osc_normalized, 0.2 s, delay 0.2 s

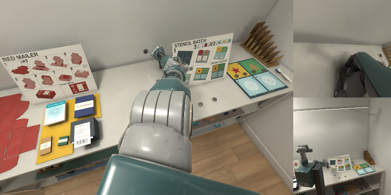R 104 -834 -2, -19 6 -98, -33 -94 1, 14, tips 17 25 106, 18 64 108, 7 44 74, -10 40 66, -21 39 59. Base. Head -77 57. Camera 66 -76 673, 13 -53 -84, -97 -23 0

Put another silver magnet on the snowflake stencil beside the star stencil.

[0.010, 0.008, 0.130, 0.000, 0.000, 0.000, 1.00, 0.001, 0.008, -0.001, 0.001, -0.006, -0.005, 0.000, 0.000, -0.011, 0.000, 0.000, -0.009, 0.005, 0.004, -0.008, 0.000, 0.000, 0.000, 0.000, 0.000]
